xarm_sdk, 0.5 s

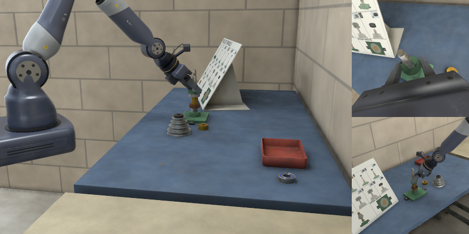R 620 -76 116, 71 -10 -70, -12 -99 1, 51. Base. Camera -176 -1168 382, 53 81 -27, 84 -55 -1
arm.set_servo_cartesian([619.7, -75.9, 115.6, 179.1, -45.4, -6.5])
arm.set_gripper_position(392)
base.move(0.0, 0.0, 0.0)

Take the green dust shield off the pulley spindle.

arm.set_servo_cartesian([620.2, -75.9, 134.7, 179.1, -45.3, -6.5])
arm.set_gripper_position(313)
base.move(-0.1, -0.2, 0.0)
